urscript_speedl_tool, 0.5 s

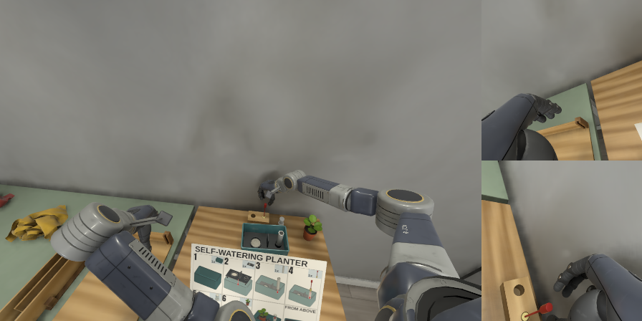R 121 647 554, 0 100 0, -58 0 82, 31, tips 15 24 125, 24 70 125, 6 70 126, -10 40 66, -21 39 59. L -254 465 272, 0 100 0, 21 0 -98, 96, tips 15 12 123, 21 -106 124, 4 -106 125, -13 -107 122, -28 -104 102. Base. Camera 816, 0 60 80, 100 0 0

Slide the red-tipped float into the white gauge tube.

speedl(in_tool([0.003, 0.001, 0.023, 0.00, 0.00, 0.01]), a=5) # right
rq_move(172) # right
set_thumb([0.000, 0.000, 0.000]) # right
set_index([0.000, 0.000, 0.000]) # right
set_middle([0.000, 0.000, 0.000]) # right
set_ring([0.000, 0.000, 0.000]) # right
set_little([0.000, 0.000, 0.000]) # right
speedl(in_tool([0.000, 0.000, 0.000, 0.00, 0.00, 0.00]), a=5) # left
rq_move(0) # left
set_thumb([0.000, 0.000, 0.000]) # left
set_index([0.000, 0.000, 0.000]) # left
set_middle([0.000, 0.000, 0.000]) # left
set_ring([0.000, 0.000, 0.000]) # left
set_little([0.000, 0.000, 0.000]) # left
set_base([0.000, 0.000, 0.000])
